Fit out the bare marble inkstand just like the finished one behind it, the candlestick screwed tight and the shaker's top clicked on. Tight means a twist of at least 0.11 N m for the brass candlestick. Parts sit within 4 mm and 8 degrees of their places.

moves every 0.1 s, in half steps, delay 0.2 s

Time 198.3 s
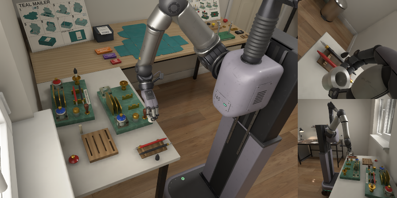C540 R511682443500600500527500404034t512516604i520562605m506562605r492534550e525569458

R415494583500544500500
R413496585500544500500r500501498
R413496583501542502500e476524539
R413496583501542502500e477526541
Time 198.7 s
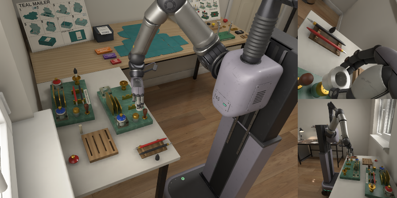C540 R496681458501600499501499400034t512516604i520562605m506562605r492534548e522572465

R413496585503542501500e476528539
R413496585502542499500r500501499e477530534
R413494585500542500500
R413494583501542502500
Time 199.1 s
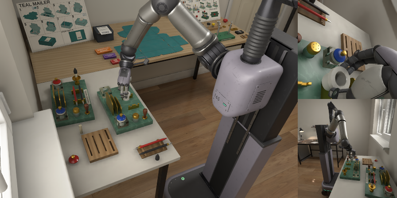C540 R480680474500600500475500403034t512516604i520562605m506562605r492535547e518577472

R415496583501542502500
R416500580501544502500
R422506574501542502500
R444524555501538502500e482542529
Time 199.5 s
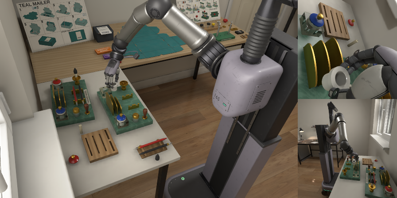C540 R465680489500600500450500413034t512516604i520562605m506562605r492536546e513584477

R466540533503532501500e485536526
R486534515500522500500
hold
hold
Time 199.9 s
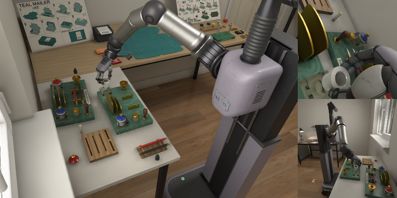C540 R456685497500600500433500425034t512516604i520562605m506562605r492536546e510591482

R501500497503500501500
hold
hold
R502508499
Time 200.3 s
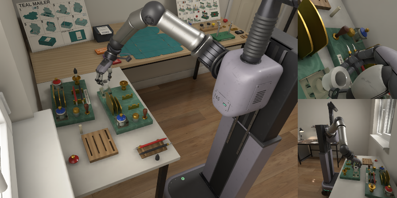C540 R456686497500600500432500426034t512516604i520562605m506562605r492536546e510591482

R500518500
R500520500
R502516499
R502512499
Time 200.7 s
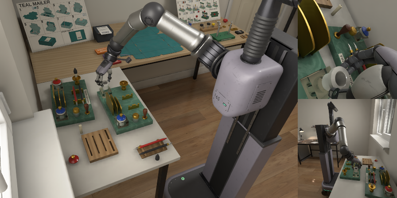C540 R456689498500600500432500426034t512516604i520562605m506562605r492536546e510593482

R502514499
R502518499
R502524499
R501526497
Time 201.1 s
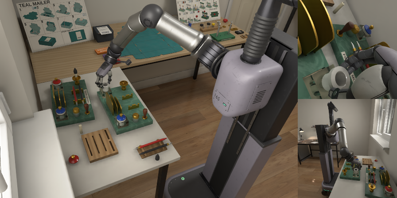C540 R456692498500600500432500426034t512516604i520562605m506562605r492536546e509595483

R501526497
R501516497
R502506499
Rt500515497i500493499
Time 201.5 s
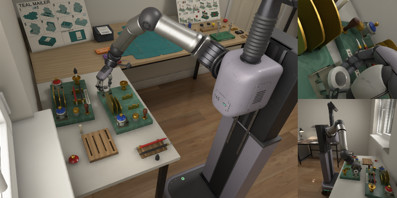C540 R456696497500600500432500426033t512516604i520562605m506562605r492536546e508598484

hold
hold
R502502499t500507499i499496500m500496499
Rt501500500i499500500m500499500
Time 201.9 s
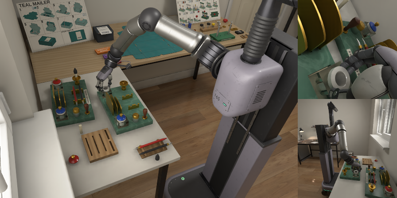C540 R456696498500600500432500426033t512516604i521562605m506562605r492536546e508598484

R502502499500500500500t500499500i500502500m500501500
Rt500498500i500503500m500503500
Rt500497500i500505500m500504500
Rt500494500i500508500m500507500r500499502
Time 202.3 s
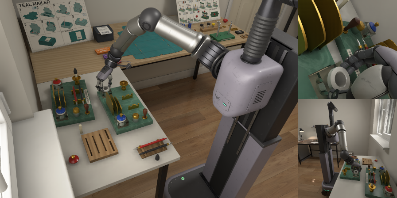C540 R456697498500600500432500426038t512513605i520563605m506564605r492536546e508598484

Ri500509500m500508500r500499504
Rt501497500i500508500r500499504
Ri499506500m500502500r500499505
Ri500501500m500499500r500499505
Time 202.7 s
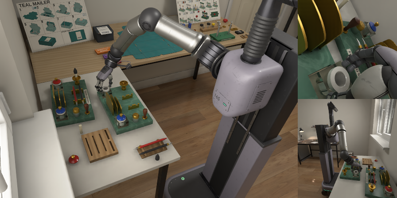C540 R456697498500600500432500426051t512508605i520573605m506572605r492535550e508599484

Ri500498500
Ri500497500r500500502
R502478499r500500501
R502444499
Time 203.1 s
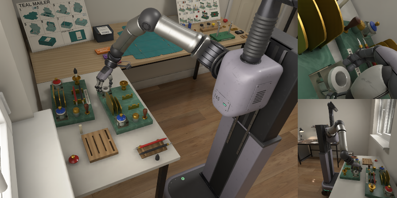C540 R456697498500600500432500426051t513508605i520572605m506571605r492534555e508599484

R500416487
R496406466e522436464
R491426438
R484466409
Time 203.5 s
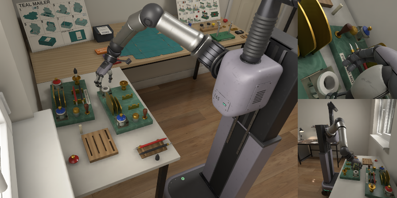C540 R456685496500600500432500426050t513508605i520571605m506571605r492534555e510590480

R480500387t500508500i500491500m500492500
R479518377t500502500i500498500m500499500
R480522374t500507500i500497500m500497500r500500499
R480520374t500504500i500495500m500495500r500500501e494510445
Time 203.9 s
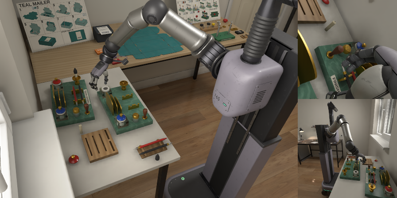C540 R452682477500600500432500426042t513512605i520566605m506567605r492534555e511586469

R480520374i500495500m500495500
R478520375t500504500i500495500m500495500r500500501
R479520377t500504500i500497500m500496500
R478520375t500504499m500498500r500500499
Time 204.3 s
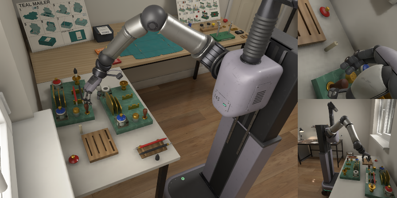C540 R448686455500600500432500426033t513516605i520562605m506562605r492534556e510588459

R480520374t500509498i500496499m500496499r500500498
R481522376t500502500i500499500m500499500r500500499
R481522376t500505499i500497499m500497499r500500499
R481520376t499497501i500501501m500501501r500500501
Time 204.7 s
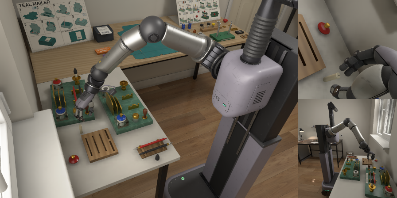C540 R443690433500600501432500426022t513523604i520558605m506558605r492534555e509594446

R481520376
R479520377
R481518391t500498500
R486514412
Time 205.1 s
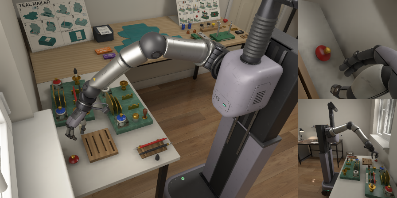C540 R439694411500600501432501426026t512521604i520559606m506559605r492534555e510604434

R492508442
R497502470
hold
hold
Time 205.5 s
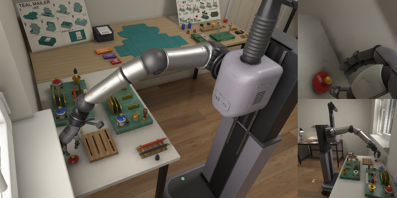C540 R437697398500600500432500426027t512520604i520559606m506559606r492534555e511611428

hold
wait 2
R504496501
hold
hold
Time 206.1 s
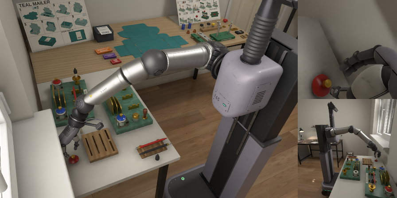C540 R437696398500600500432500426027t512519604i520559606m506559606r492534555e511611428

hold
R503498501
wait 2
R502518499
R502536499t500504501i500495500m500495500
R504548501t500505501i500494500m500494500
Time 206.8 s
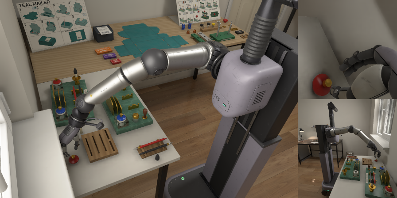C540 R437696399500600500432500426027t512519604i520559606m506559606r492534555e511612428

R502540499t500505500i500494500m500494500
R504526499t500507500i500494500m500494500
R502510499t500507500i500494500m500494500
Ri500493500m500494500
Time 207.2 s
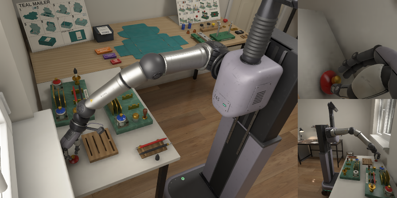C540 R437705399500600500432500426014t513525605i520552606m506552606r492534555e510617429

Ri500493499m500494499
Rt500506498i499497499m499498499
Rt501509497i499498498m499498498r500500498
hold
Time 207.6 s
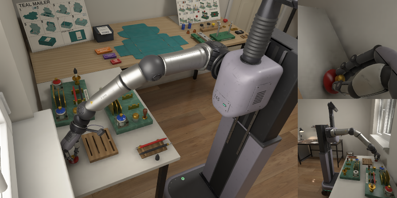C540 R437705399500600500432500426008t512527606i521547606m506548606r492534555e510618429

R502496499r500500497
R502478499t501506498i499496499m500497498
R503458503e503462503
R508438527r500500498
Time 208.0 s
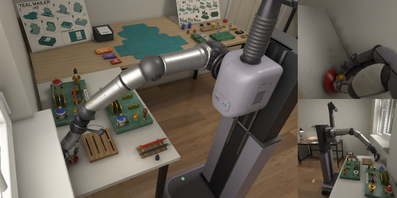C540 R437705399500600500432500426007t513529605i520549605m505549606r492534553e510617429

R513432557
R517442589
R523458610
R525470622t500506499m500498500r500501499
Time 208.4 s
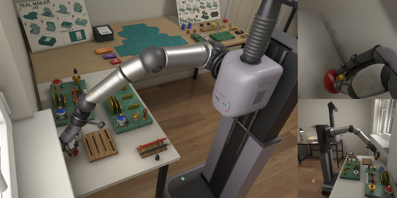C540 R438695405499600500432500426007t513529605i520549606m505549605r492534551e510604433

R526472624t500505499i499497499
R526472624r500501500
R528472623e500456573
R526474626
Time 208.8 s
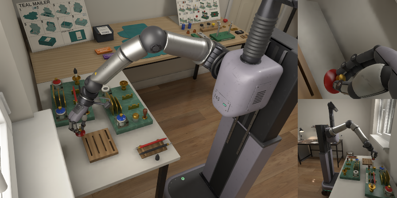C540 R442689427499600500432500426007t513529605i520549606m505549606r492535550e510593445

R526474626
R526474624
R526472624
R526472624
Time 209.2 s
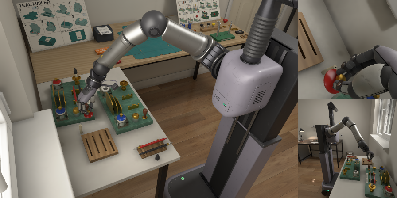C540 R447685449499600500432499426007t513529605i520549606m505549606r492535550e510587458

R526474624
R526474624
R526476624e507496565
R525488622e504506568
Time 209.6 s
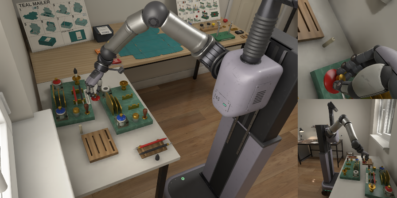C540 R452680475500600500432500426007t513529605i520549606m505549606r492535550e512584468

R523504614e500520567
R517530583e492534555
R510548547
R505540515
